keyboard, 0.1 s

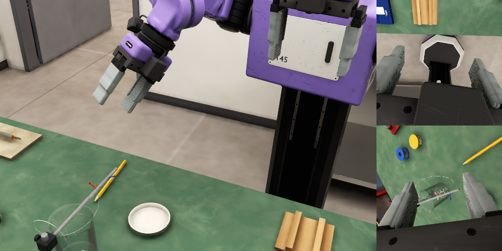R -132 371 664, -57 79 -23, 56 58 59, 64. L 182 232 553, 0 100 0, -84 0 54, 94. Camera 588, 1 54 84, 100 -2 0

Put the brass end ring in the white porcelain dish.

R> a2 f5 s10 i1 q4 j2
